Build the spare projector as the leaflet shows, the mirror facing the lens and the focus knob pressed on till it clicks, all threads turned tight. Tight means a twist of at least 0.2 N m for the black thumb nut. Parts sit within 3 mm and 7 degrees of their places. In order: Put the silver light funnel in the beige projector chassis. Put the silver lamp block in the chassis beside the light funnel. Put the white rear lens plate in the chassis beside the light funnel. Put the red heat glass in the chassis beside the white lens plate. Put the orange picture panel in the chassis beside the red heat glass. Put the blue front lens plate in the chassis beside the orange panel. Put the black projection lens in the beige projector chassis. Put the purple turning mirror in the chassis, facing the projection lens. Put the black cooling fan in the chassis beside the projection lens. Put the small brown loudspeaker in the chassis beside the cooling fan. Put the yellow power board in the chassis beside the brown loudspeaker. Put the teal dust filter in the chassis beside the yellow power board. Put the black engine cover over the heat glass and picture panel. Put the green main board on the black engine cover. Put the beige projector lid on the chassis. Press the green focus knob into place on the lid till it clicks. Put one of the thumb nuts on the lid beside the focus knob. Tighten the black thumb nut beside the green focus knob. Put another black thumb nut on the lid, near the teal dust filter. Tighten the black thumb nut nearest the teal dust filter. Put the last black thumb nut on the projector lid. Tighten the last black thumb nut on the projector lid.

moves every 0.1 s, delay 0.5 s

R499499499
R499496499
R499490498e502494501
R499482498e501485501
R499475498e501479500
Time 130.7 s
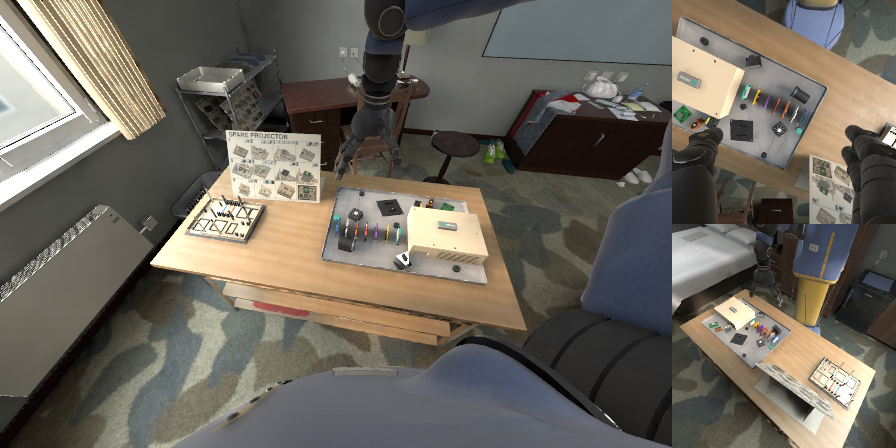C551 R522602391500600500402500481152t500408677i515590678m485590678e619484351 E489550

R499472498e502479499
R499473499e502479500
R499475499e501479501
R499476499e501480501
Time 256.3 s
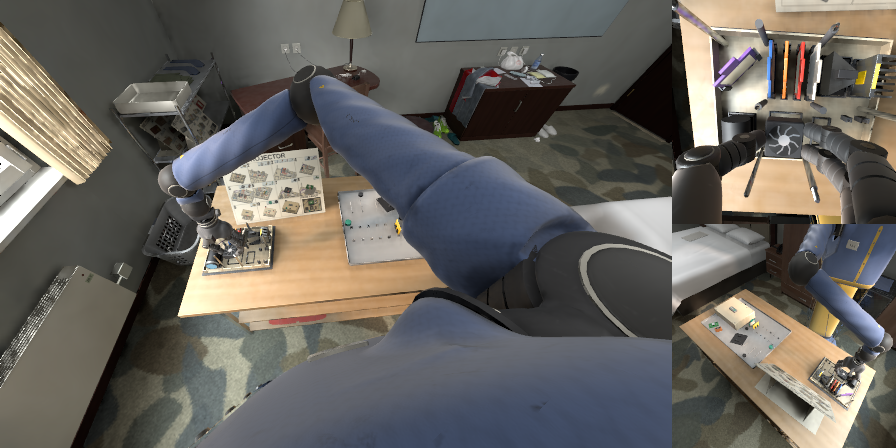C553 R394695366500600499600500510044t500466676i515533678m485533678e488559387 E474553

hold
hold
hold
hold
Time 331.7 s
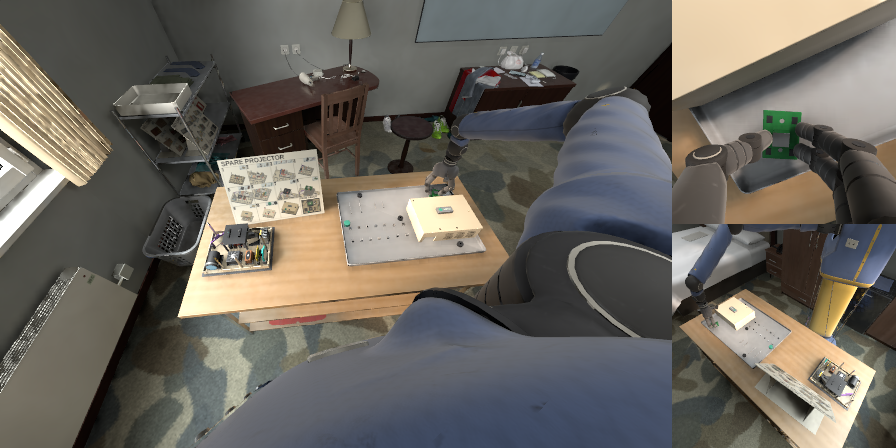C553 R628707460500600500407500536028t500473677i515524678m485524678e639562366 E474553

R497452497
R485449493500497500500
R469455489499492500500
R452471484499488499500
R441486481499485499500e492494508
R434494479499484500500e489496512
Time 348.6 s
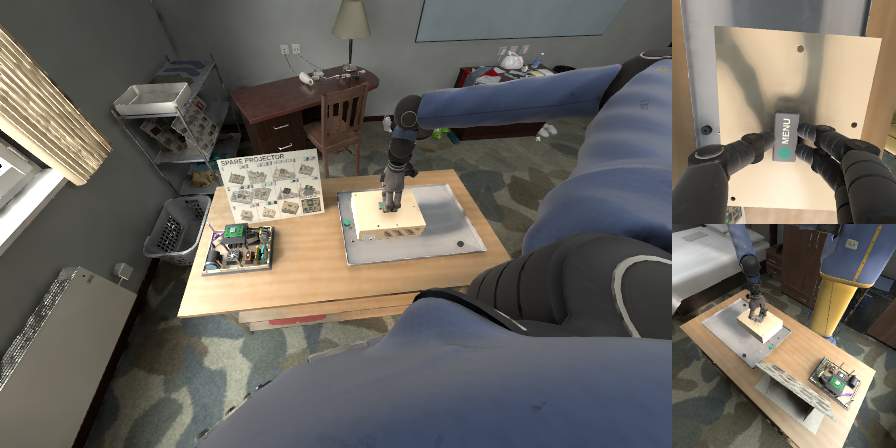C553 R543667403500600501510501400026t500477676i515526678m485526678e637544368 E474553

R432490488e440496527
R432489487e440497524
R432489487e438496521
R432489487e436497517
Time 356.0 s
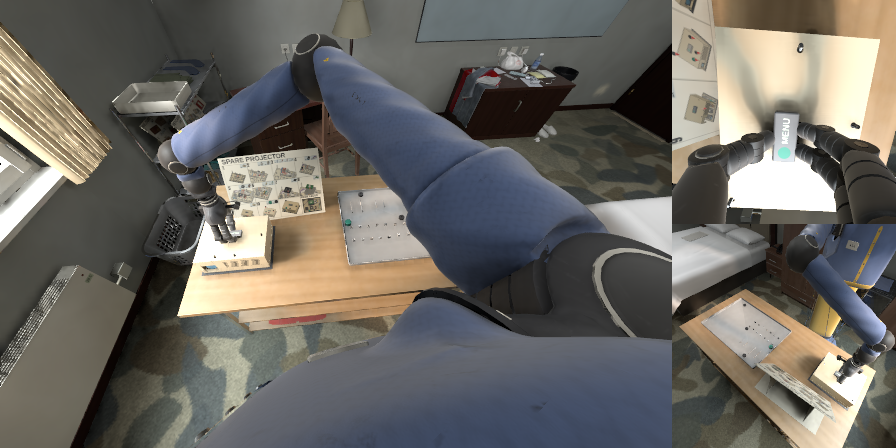C553 R396682379501600499511499401029t500475676i515527678m485527678e491546389 E474553

Ri500500499
Rt500497500i500499500m500503500
Rt500497500
R499496498
R499490498t500498501
R500479499m500499501
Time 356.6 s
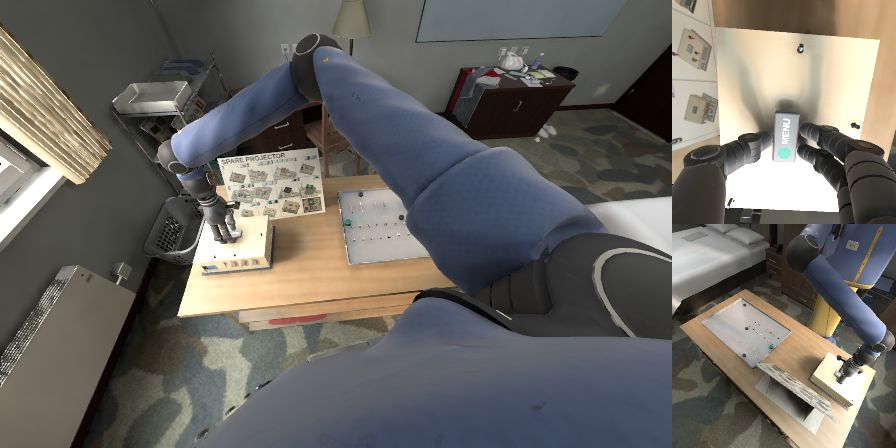C553 R396682379502600499511499401036t500472676i515530678m485530678e490546389 E474553

R501467499m500498500
R510466502i500501500m500498500
R525477506500498500500
R541491511500496500500e536489513
R554501515500495500500e547494516
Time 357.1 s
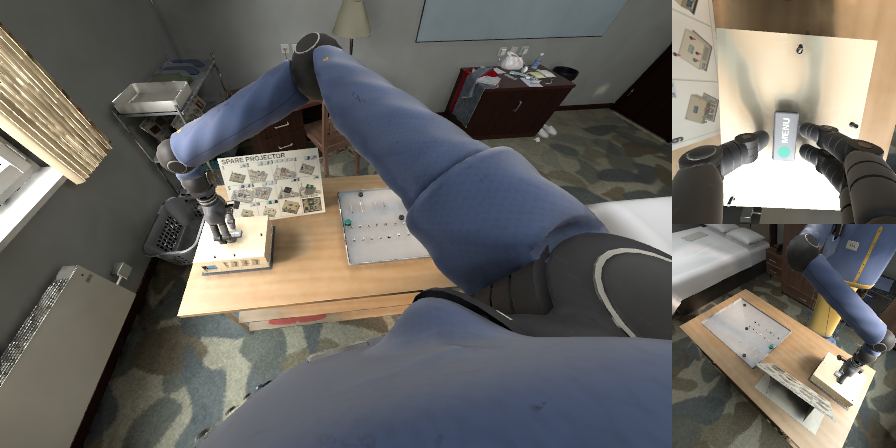C553 R396680379502600499511499401039t500469676i515529678m485532678e491543389 E474553

R561507516500495500500e553497516
R564509516500495500500e557500515
R564509516500494500500e556501512
R565509517499494499500e558500510
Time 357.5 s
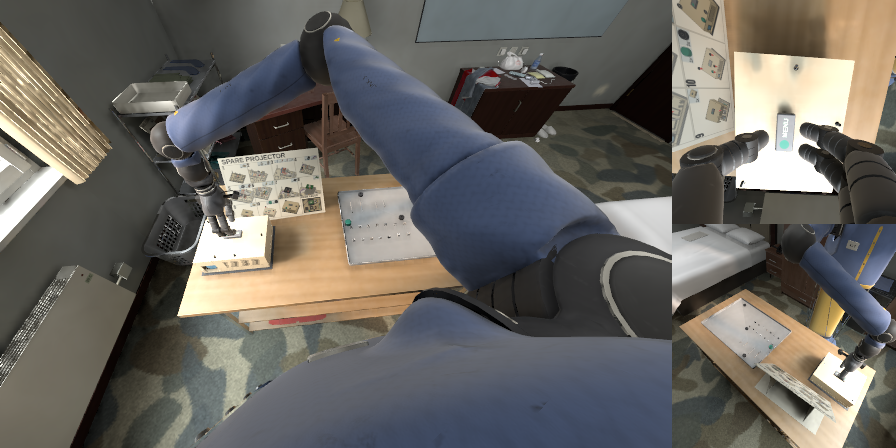C553 R401669381501600499512499401039t500469677i515530678m485531678e498537391 E474553

R564509517499494499500e557499507
R564508517500495500500
R565509516500494500500
R564508516500494500500e558501499
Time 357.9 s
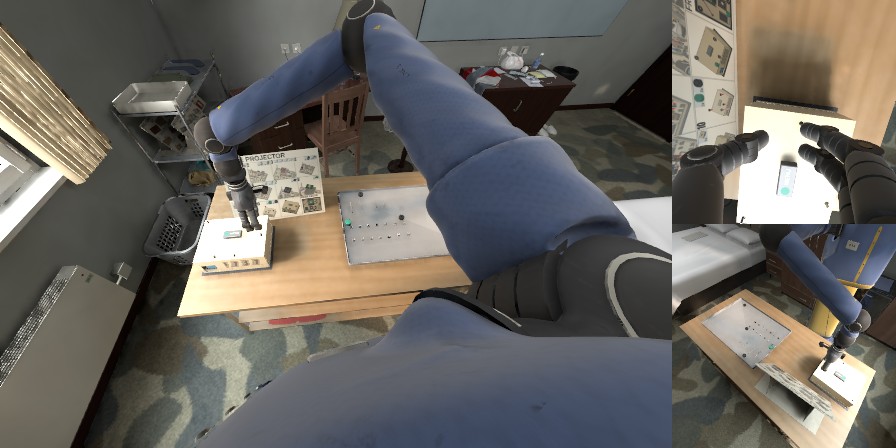C553 R428672388501600500520500402039t500469677i515530678m485530678e525534398 E474553

R564509517500495500500e558501497
R564508517500495500500e557501494
R564508516500494500500
R564509516500494499500
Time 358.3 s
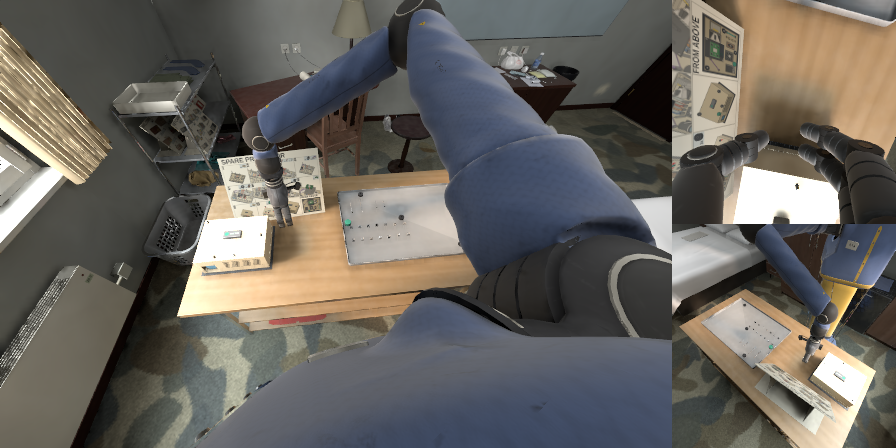C553 R455676395500600500528499404039t500469677i515530678m485530678e550534400 E474553

R560507516500495499500e557512488
R554507514500496500500e561528485
R544509511501496500500e553531485
R533513508e531522490
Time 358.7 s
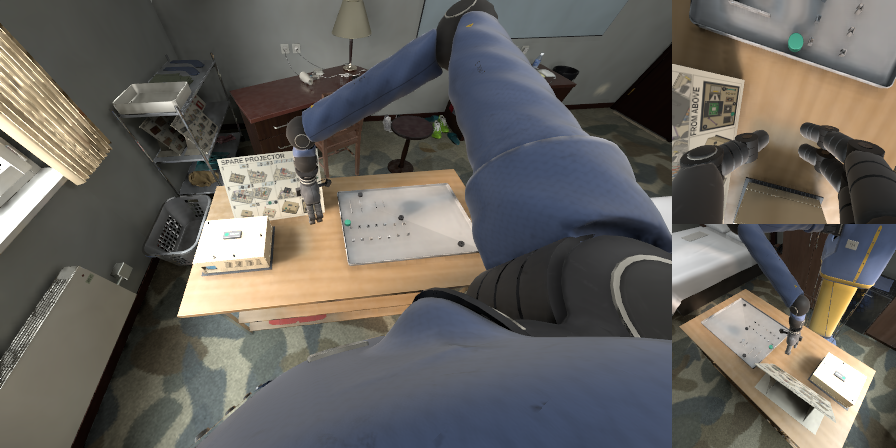C553 R478680402500600499535499406039t500469677i515530678m485530678e568534399 E474553

R518513504500498499500e512512496
R506511501
R501508499
hold
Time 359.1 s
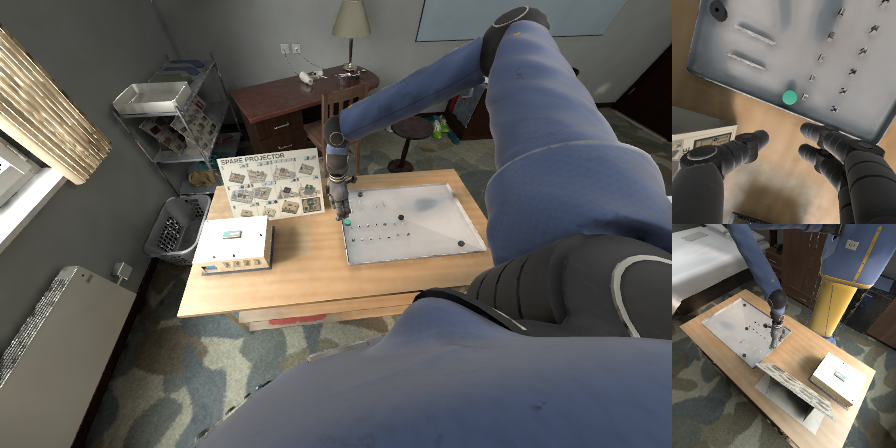C553 R505684409499600499543499409039t500469677i515530678m485530678e598542392 E474553

hold
hold
hold
hold
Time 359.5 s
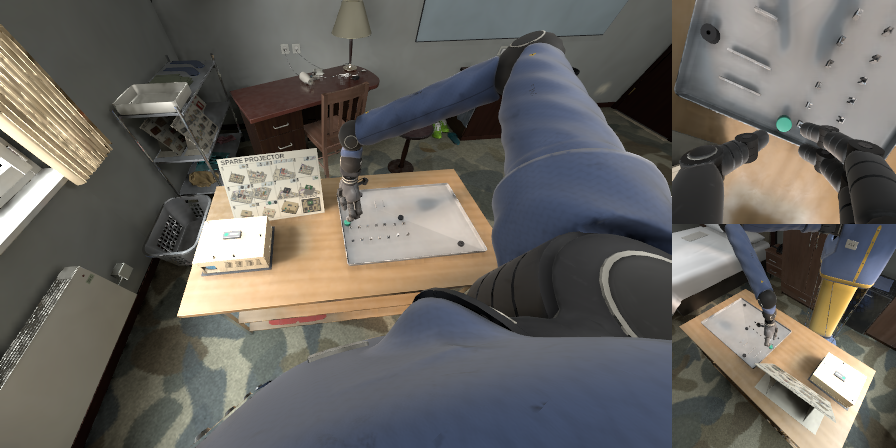C553 R512690411500600499545499411039t500469677i515530678m485530678e601546391 E474553

hold
hold
hold
R499498499
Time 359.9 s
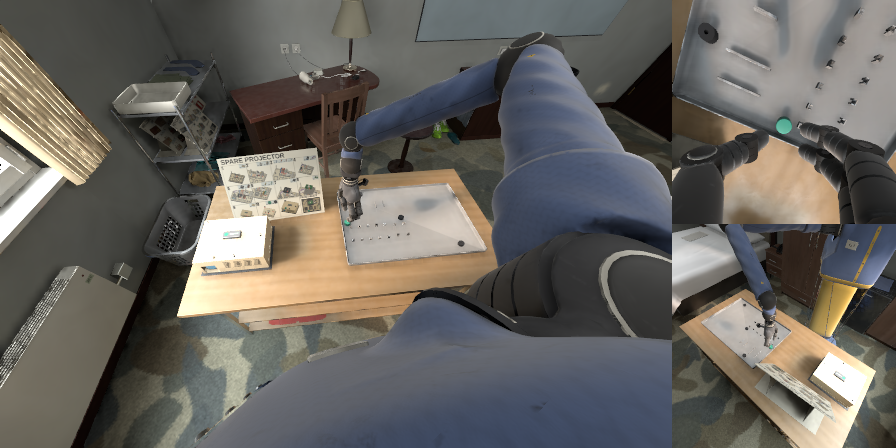C553 R512690411500600499545499411039t500469677i515530678m485530678e601546391 E474553

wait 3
R499504499t500502500i500499500m500499500
R499511499501500500500t500508498i500494499m500494499
R498520499t500503500i500498500m500498500
R498526499501499500500t500508498i500493499m500493499
R498525499t500497501i500501501m500500501
R500520499e504526498
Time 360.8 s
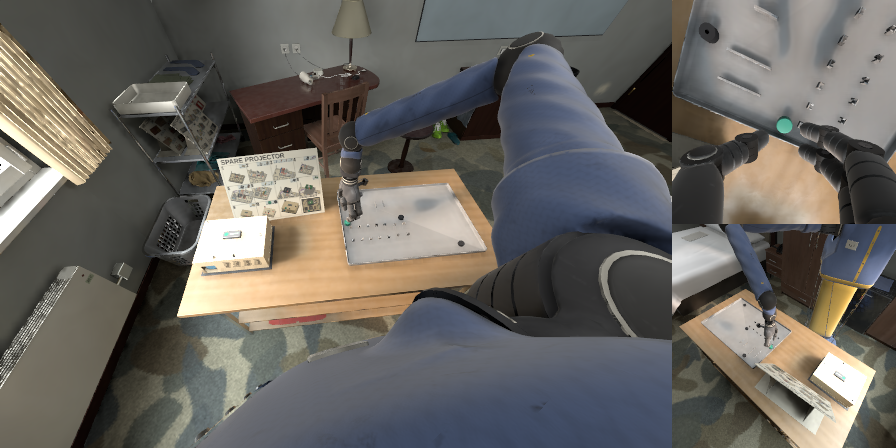C553 R512690411500600499545499411039t500469677i515530678m485530678e601546391 E474553

R500513499
R501509498i500501500
Rm500501500
hold
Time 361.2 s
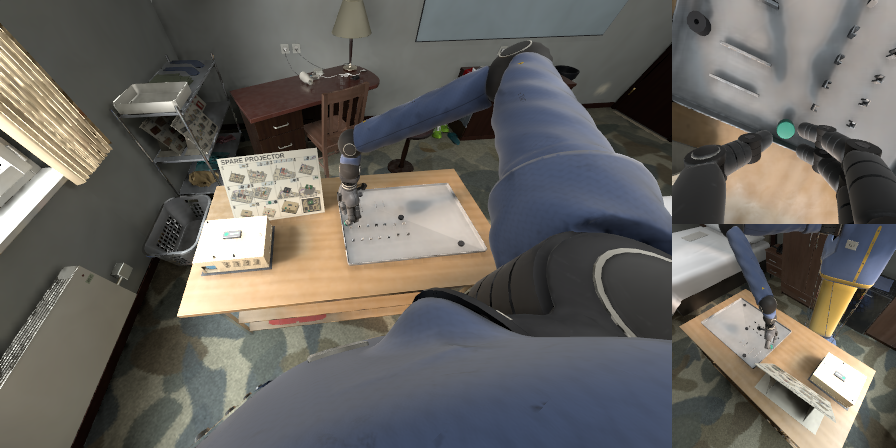C553 R512700411501600500546500411028t500475675i515526678m485526678e598552392 E474553

hold
Ri500502500
hold
hold
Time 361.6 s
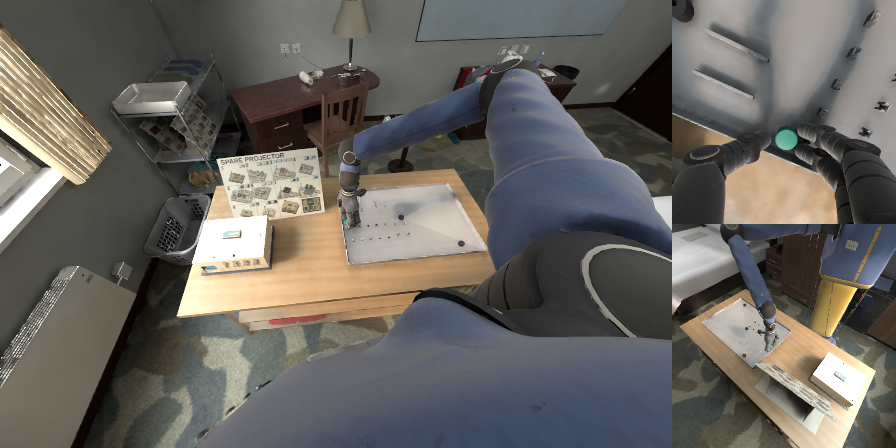C553 R512705411500600500546500411033t500471677i515527678m485527678e599557391 E474553

Rt500505500i500496500m500494499
hold
Rt500505500m500494500
Rt500505500i500496500m500495500
Rt500505500i500496500m500496500
Rt500501500i500496500m500499500
Rt500505498i500497499m500496499
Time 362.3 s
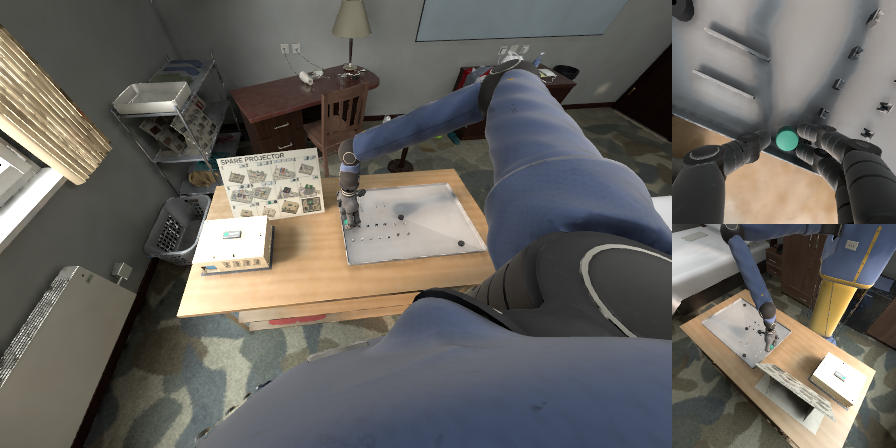C553 R512705411500600500546500411030t500473677i515525678m485525678e598558392 E474553

Rt500514494i500491496m500489496
Rt500522490i500485494m500483493
Rt500523490i500483494m500482493
R499495499i500483494m500482493
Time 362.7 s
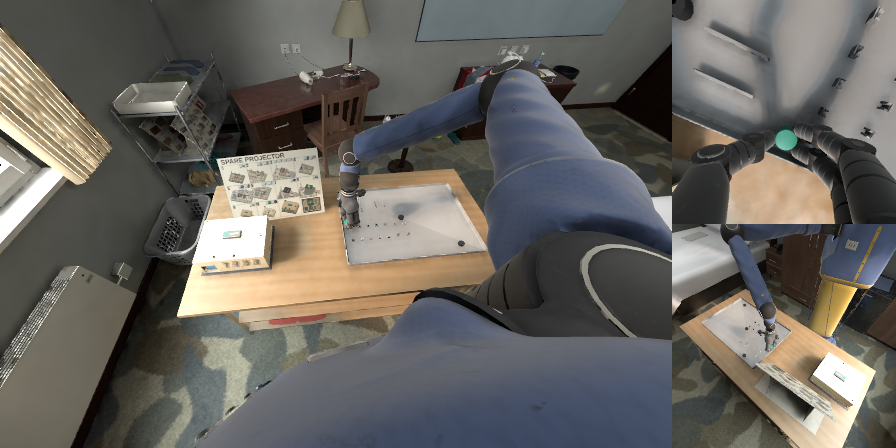C553 R512705411500600500546500411021t500477677i515522678m485521678e599558392 E474553

R499488499
R497477497
R492466495
R480466489
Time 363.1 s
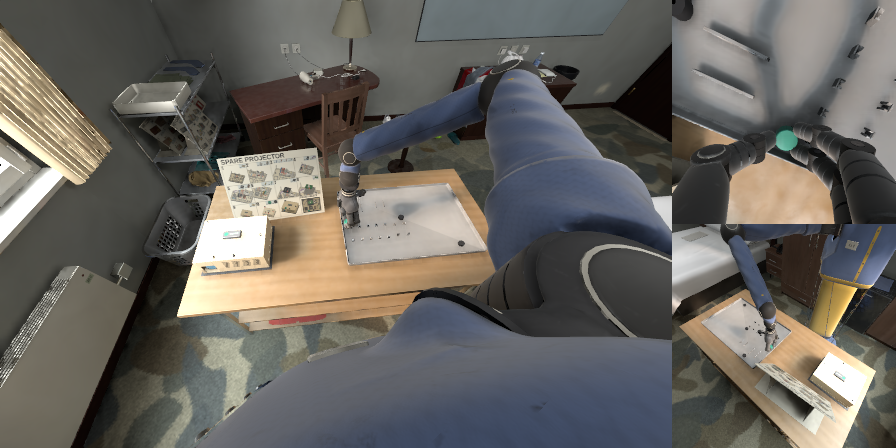C553 R512705411500600500546500411018t500480676i515521677m485520678e599558392 E474553

R464475483500500500500e475490510
R449483476e460495514
R440484473e451498516
R437483471e447499515
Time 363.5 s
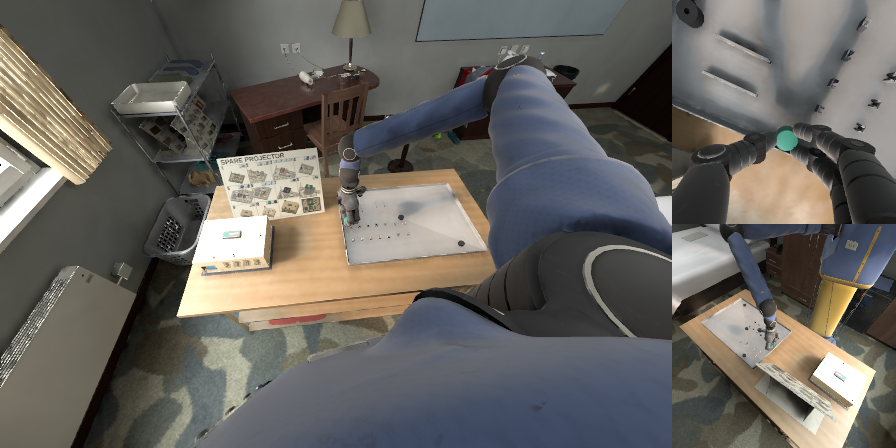C553 R510697411500600501546501411018t500480676i515521677m485520678e600554391 E474553

R437484471e444498513
R437484470e443497510
R437484470e442499508
R437483471e441498505
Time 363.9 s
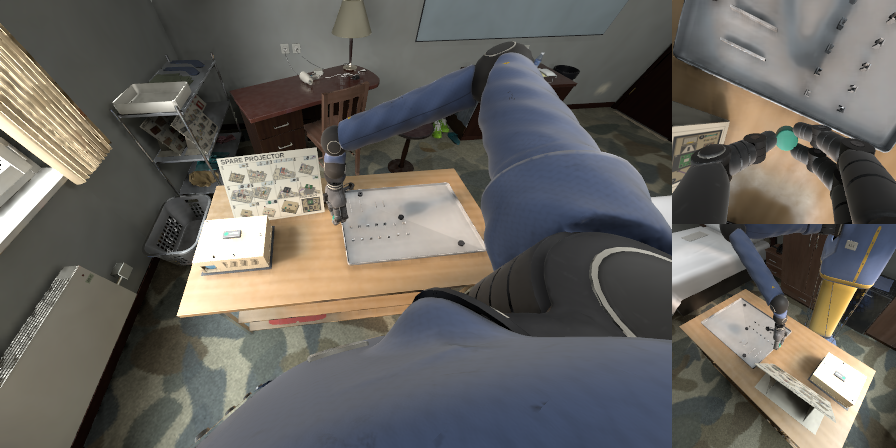C553 R495689404500600501546501411018t500480676i515521677m485520678e591551394 E474553

R437482472e439496502
R437484471e438499499
R437483470e440496497
R438484470
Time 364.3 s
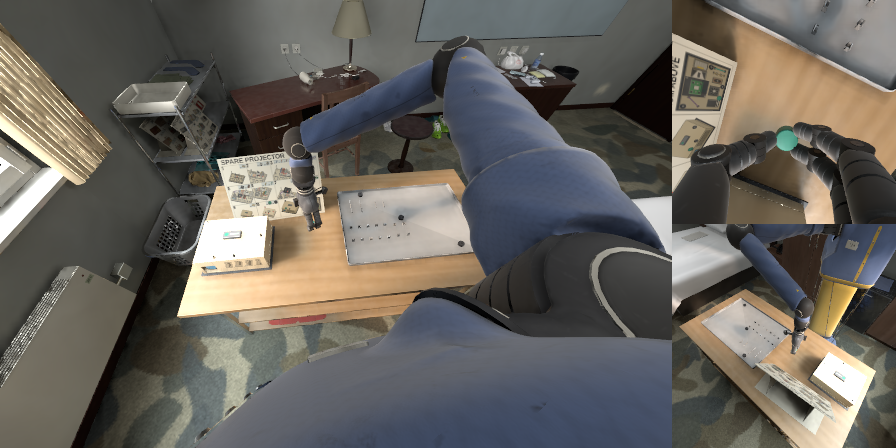C553 R469683392500600501546501411018t500480676i515521677m485520678e568549400 E474553

R438483471
R437484471
R437484470e438497484
R438484470e437483480
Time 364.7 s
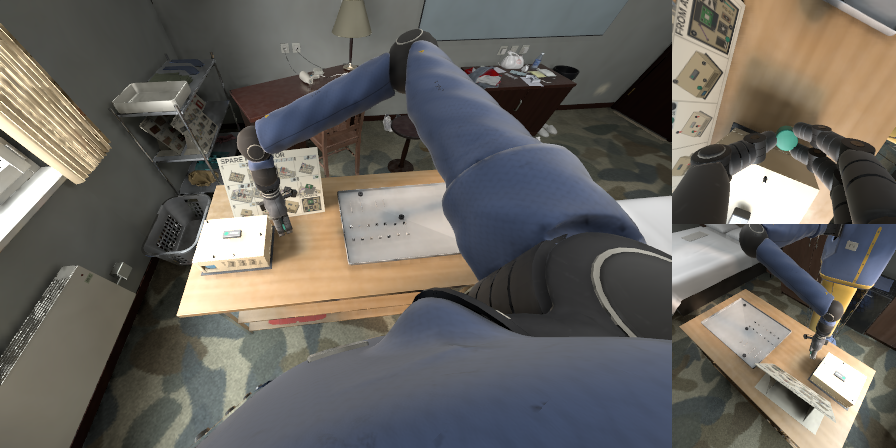C553 R443676381500600500546500411018t500480676i515521677m485520678e542547401 E474553

R439484471e437476476
R442485473e444484476
R447491475e451497477
R458501480
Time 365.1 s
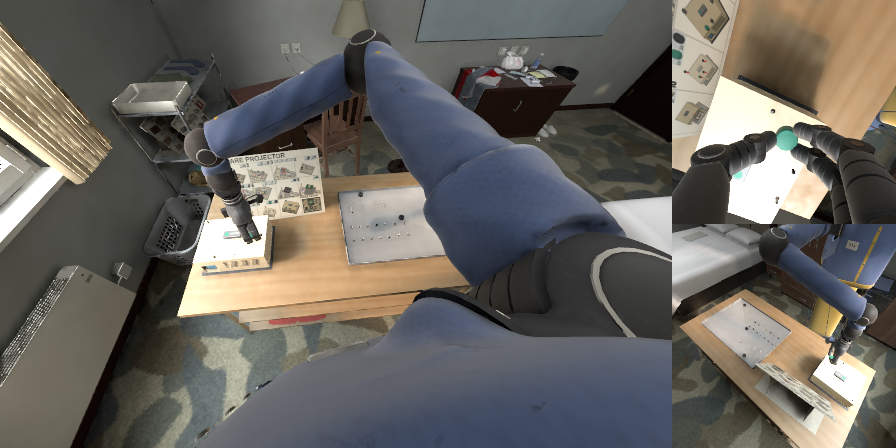C553 R414670368500600500546500411018t500480676i515521677m485520678e510545396 E474553

R473514487
R487521493
R496518497
R499510499
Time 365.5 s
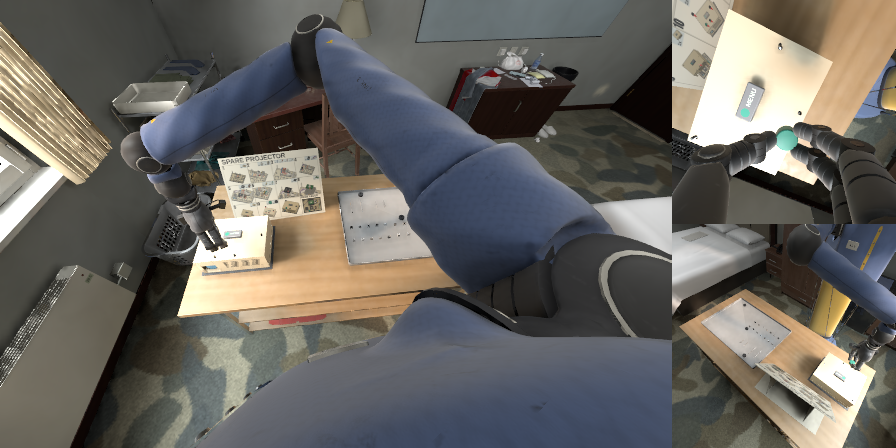C553 R393665359501600500546500411018t500480676i515521677m485520678e491539389 E474553

hold
hold
hold
hold
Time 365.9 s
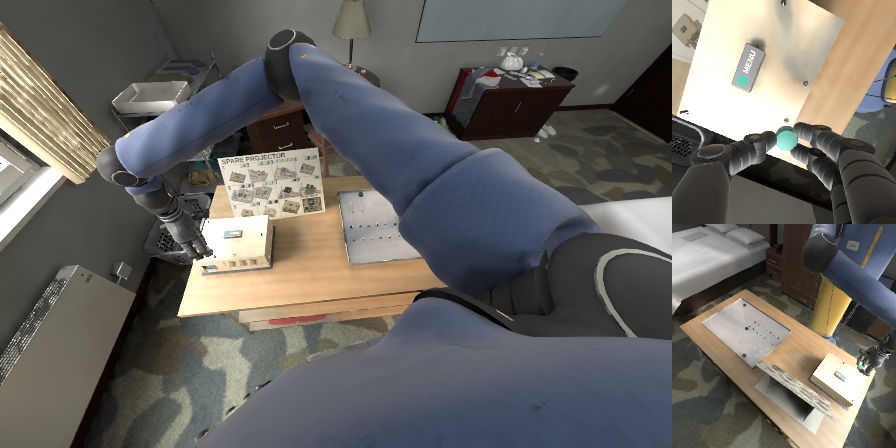C553 R383671355501600500546500411018t500480676i515521677m485520678e479543383 E474553

hold
hold
R500499499
hold
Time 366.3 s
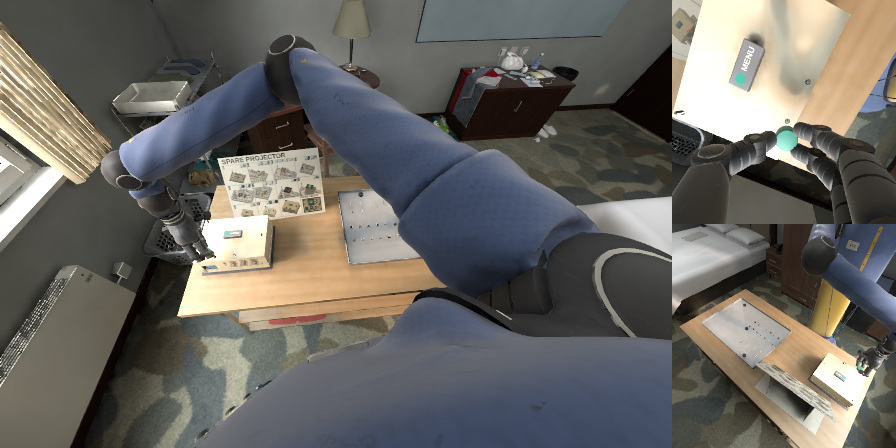C553 R383672355500600500546500411018t500480676i515521677m485520678e478545382 E474553

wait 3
R500500498
hold
hold
R500499499
Rt500521491i500482493m500481492
hold
R502503500
R505508501
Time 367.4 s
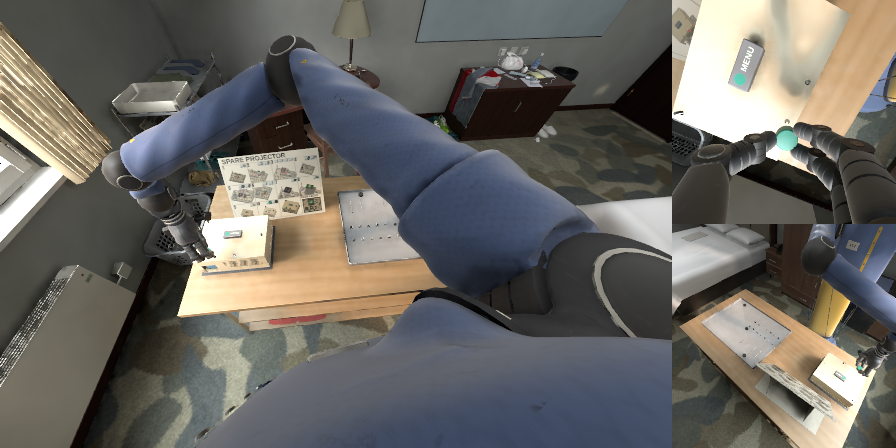C553 R383673355500600500546500411018t500480676i515521677m485520678e478545383 E474553

R506511501
R505511501
R502509500
R500508499
R500506498
R500505499
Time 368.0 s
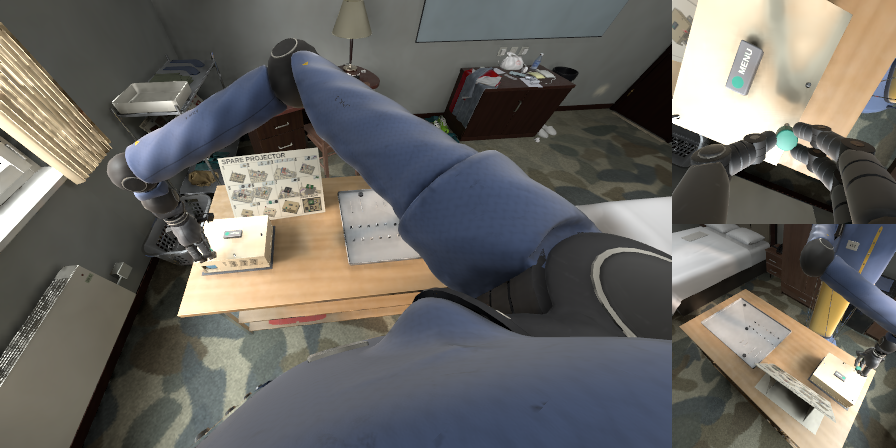C553 R384676355500600500546500411017t500480676i515521677m485519677e480547383 E474553

R500502499
hold
hold
R500501499
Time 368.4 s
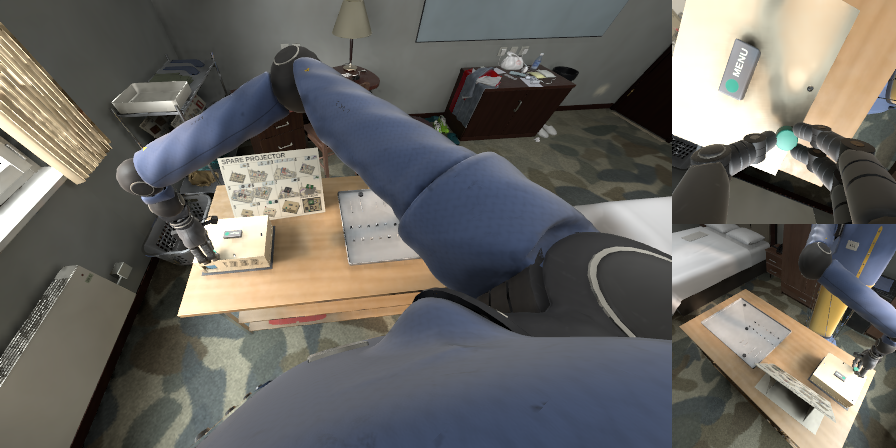C553 R385679355500600500546500411017t500480676i515521677m485519677e480549383 E474553

R500502499
R500504498
R499504498
R499505498
R499506499
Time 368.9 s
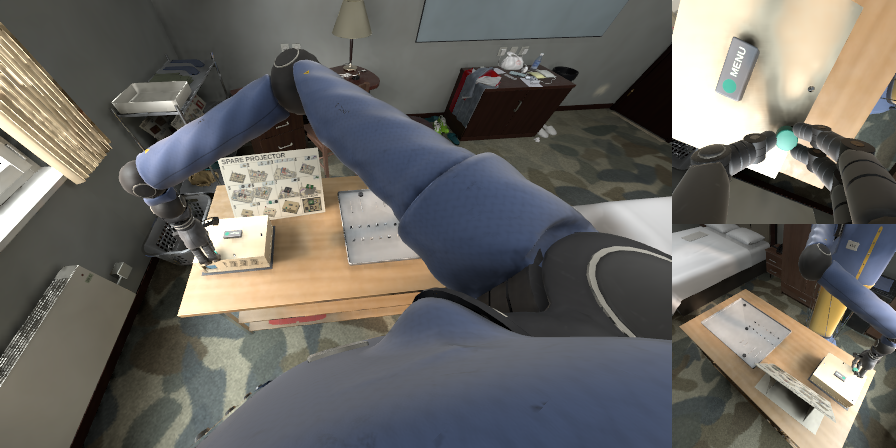C553 R385681355500600500546500411017t500480676i515521677m485519677e480550383 E474553

hold
hold
hold
R500502499
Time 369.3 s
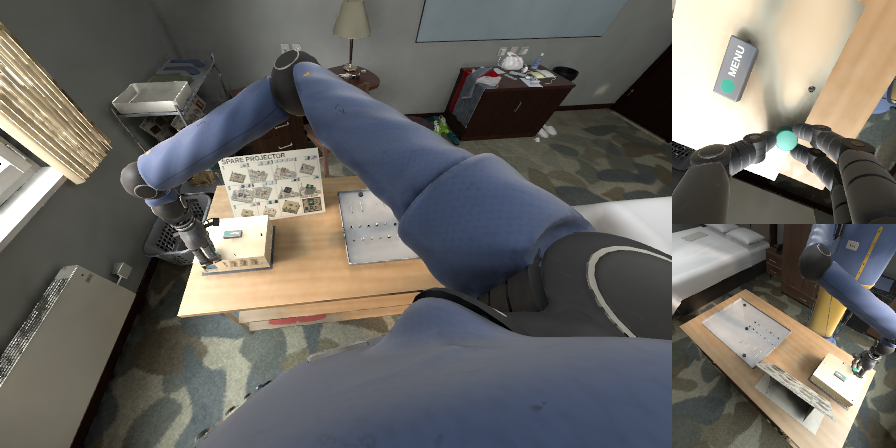C553 R385682356500600500546500411017t500480676i515520677m485519677e479551383 E474553

R500499499
R500498499
R499496499
hold
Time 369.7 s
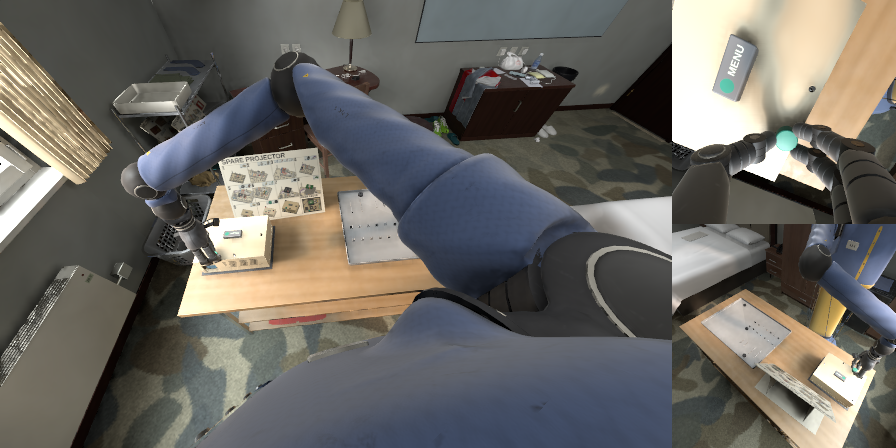C553 R385682356500600500546500411017t500480676i515520677m485519677e479551384 E474553

R499496498
hold
R499496499500500500500
Rm500482493
hold
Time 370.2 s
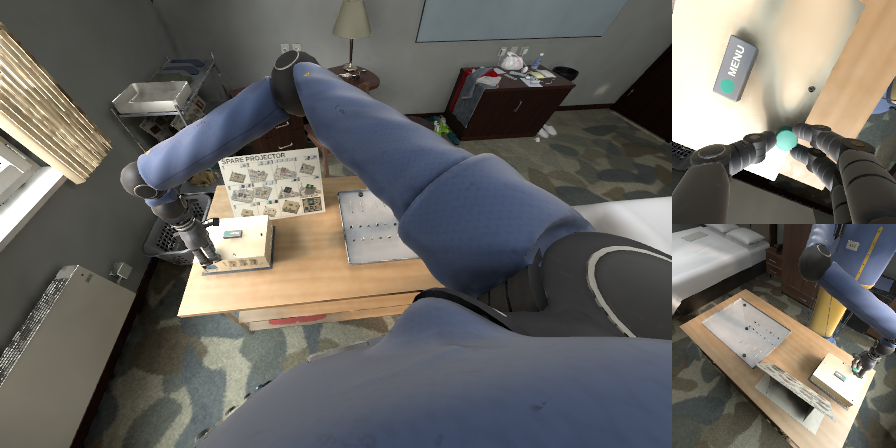C553 R385681355500600500546500411017t500480676i515520677m485519677e480551383 E474553

Rt500516493i500487495m500487495
Rt500506498i500495498m500495498
Rt500499500i500501500m500501500
Rt500498500i500502500m500502500
Rt500497500i500503500m500503500
Rt500496500i500503500m500503500
Rt500492500i500507500m500508500
Rm500507500
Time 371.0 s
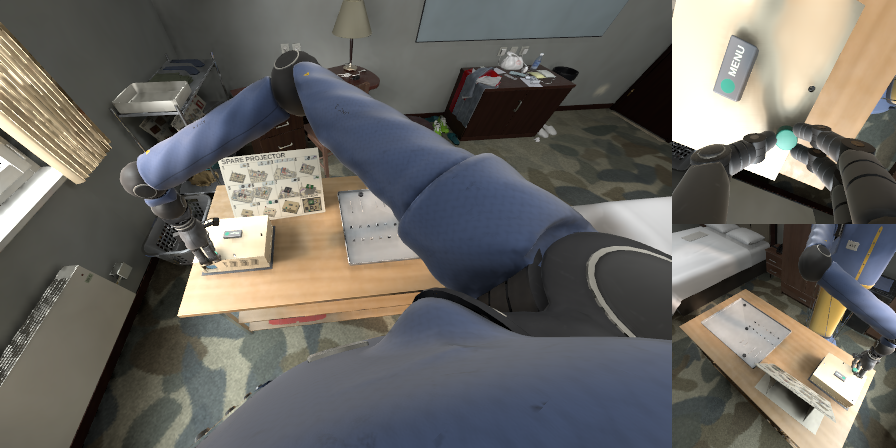C553 R385681355500600500546500411019t500479676i515521677m485520677e480551383 E474553

R500500498t500495500i500504500
hold
R500498498
R500493499
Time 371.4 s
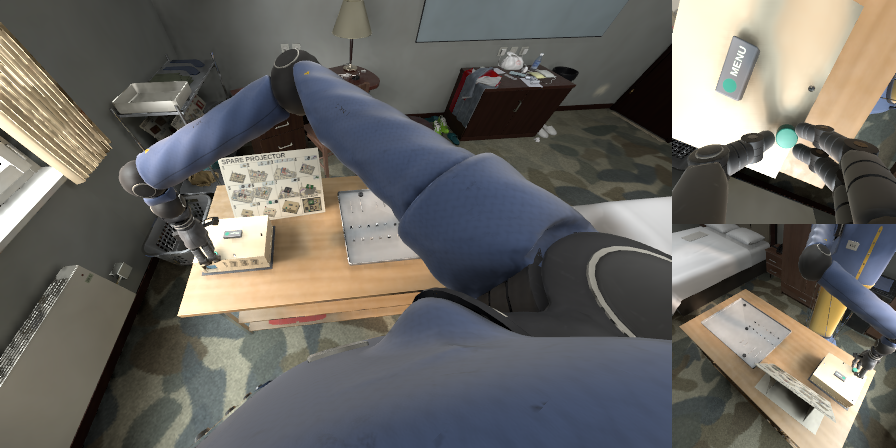C553 R385681356500600500546500411026t500475676i515525677m485524678e480551383 E474553

R501485499
R503476501e504483502
R508472504500499500500
R519477513500496500500
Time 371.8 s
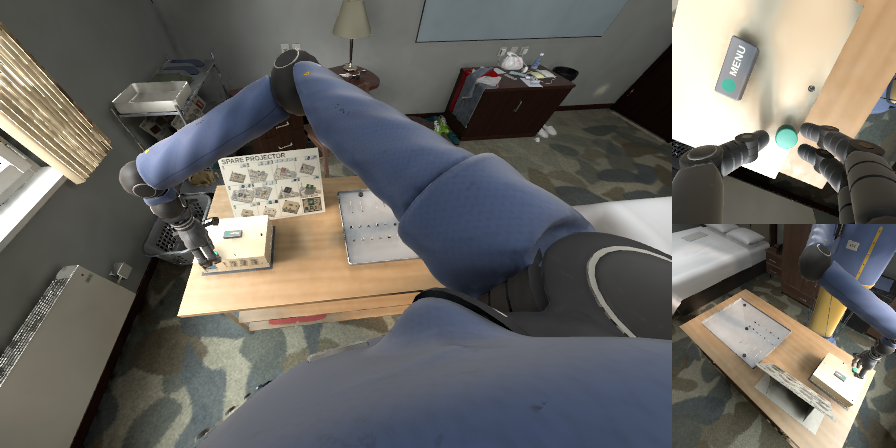C553 R385681355500600500546500411038t500469676i515530678m485530678e480551383 E474553

R534489522500494500500
R546493532500493500500
R552494536500491499500
R555494538500490499500e553487518
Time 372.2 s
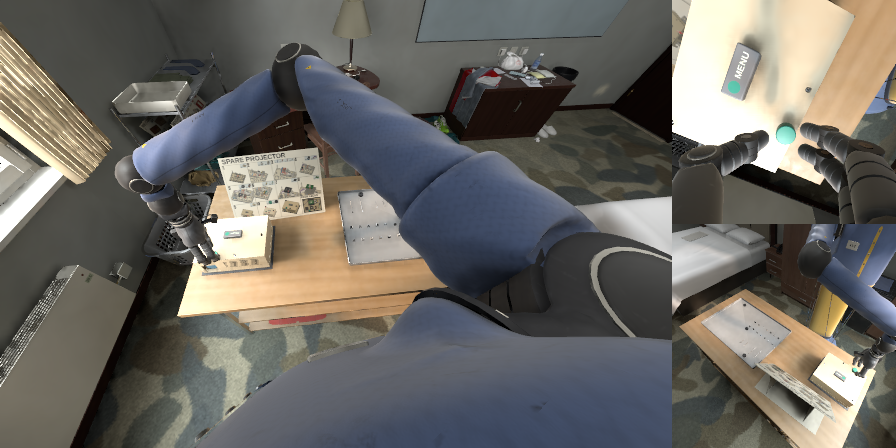C553 R386675356500600500546500411038t500469676i515530678m485530678e482545385 E474553

R555494537500491499500e555487516
R555493537500491499500e556488514
R555493537499491499500e557489512
R555495537499491499500e555490509
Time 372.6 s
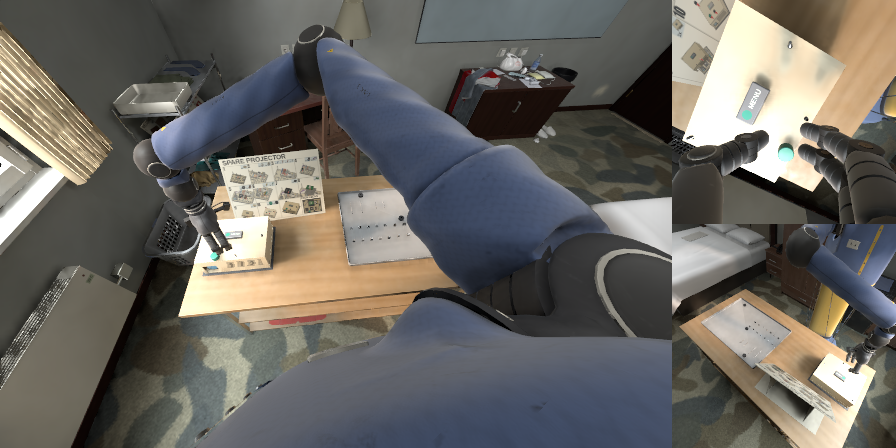C553 R401671366499600501553501415038t500469676i515530678m485530678e500541393 E474553

R555495537500491499500e556491507
R555493538500490500500e555492504
R555493538500490500500e553491501
R555494537500491499500
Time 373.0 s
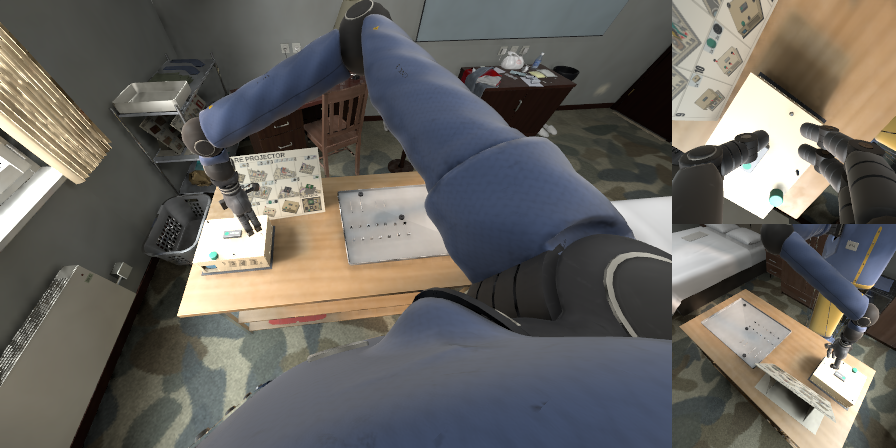C553 R421667380500600501563501423038t500469676i515530678m485530678e517535397 E474553

R555494537501491499500
R555493537500491499500
R555494537500491499500e546495495
R554493538500491500500e543493493
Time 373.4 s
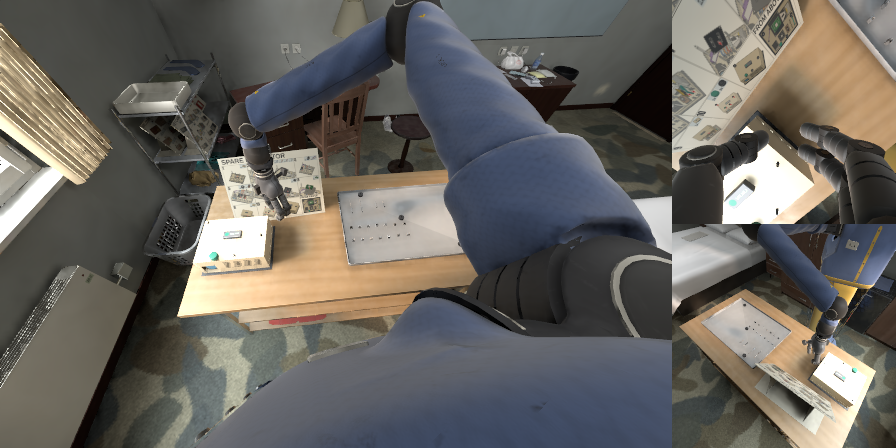C553 R447665398499600500575500433038t500469676i515530678m485530678e547529400 E474553

R555494537501491500500e540495492
R555494537501491500500e543502491
R555493537501490499500e545512491
R555494537500490499500e539511491
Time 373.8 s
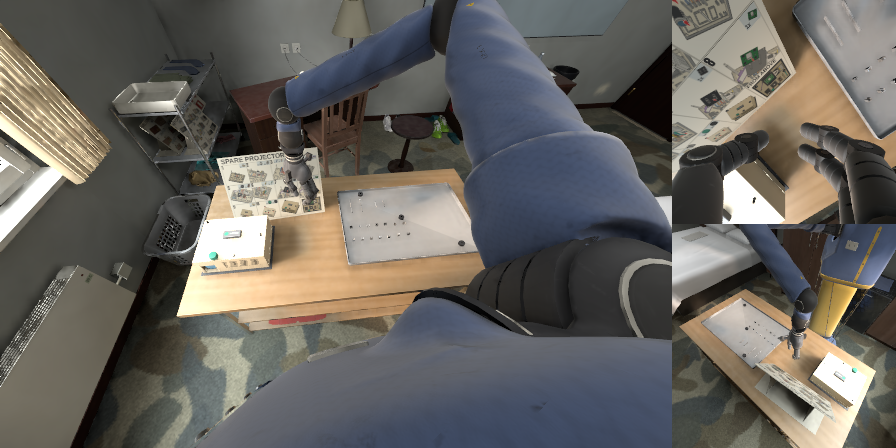C553 R470663414500600500583500444038t500469676i515530678m485530678e568526398 E474553

R555494537500491499500e531504491
R554493537501491499500e526499491
R552495536501491499500e526508492
R547503532501492500500e523518494
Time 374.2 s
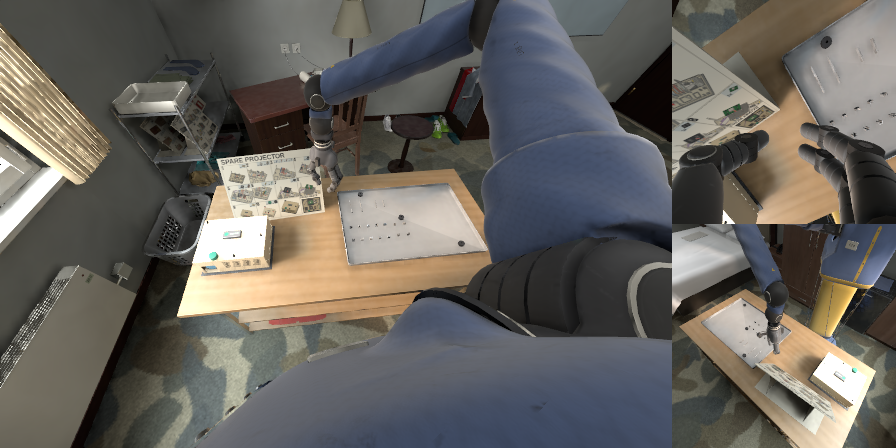C553 R490661428499600500589501454038t500469676i515530678m485530678e581525395 E474553

R539514525500494500500e513520498
R524529515
R510538507501498499500
R502545501
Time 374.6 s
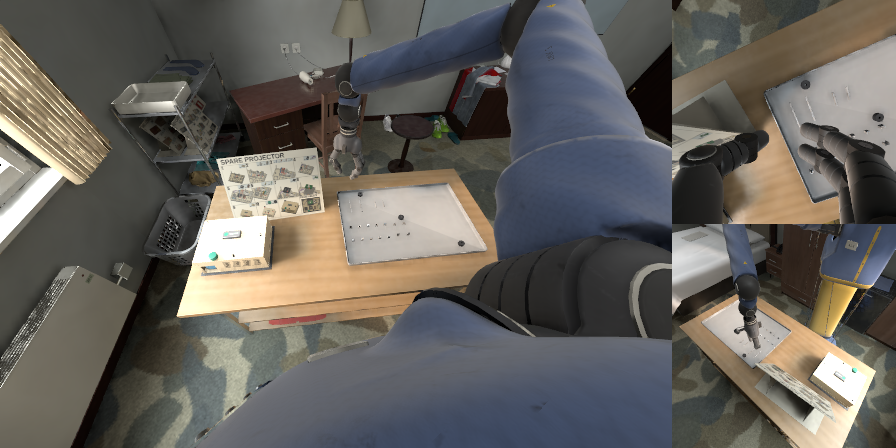C553 R513660444500600500594500467038t500469676i515530678m485530678e596526390 E474553

R499543499
R499538498
R500531498
R500522498e498523502
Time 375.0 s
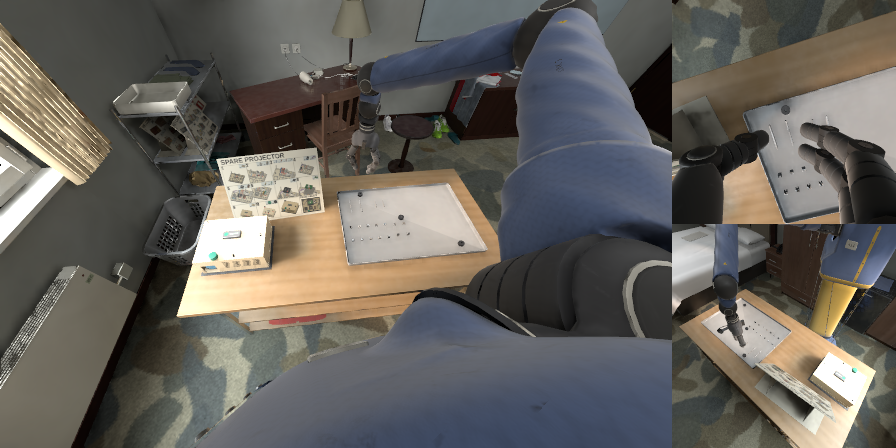C553 R530668455499600499597500476038t500469676i515530678m485530678e602535389 E474553

R500513498e502521501
hold
hold
hold
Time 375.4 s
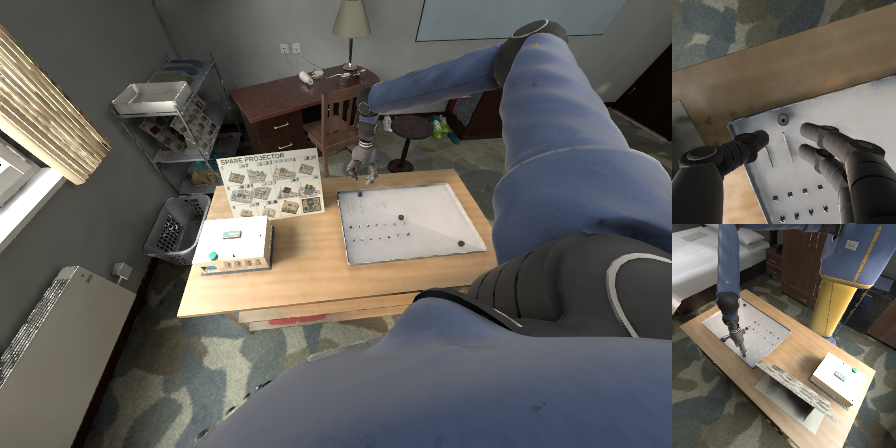C553 R530684456501600499597499477038t500469676i515530678m485530678e599542391 E474553

hold
hold
hold
R499504499500497500500t500501500m500499500
